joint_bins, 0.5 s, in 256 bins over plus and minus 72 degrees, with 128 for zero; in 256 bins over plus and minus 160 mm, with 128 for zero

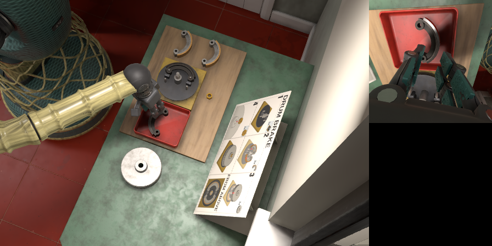R joints 124 41 68 112 -71 -75 -18, 692 -110 114, 14 8 -99, -98 13 -13, 31. Torso joints 437. Camera 1115 -612 1766, -17 29 -94, 85 53 1

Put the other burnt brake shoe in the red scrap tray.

135 113 127 131 121 146 223 71 129
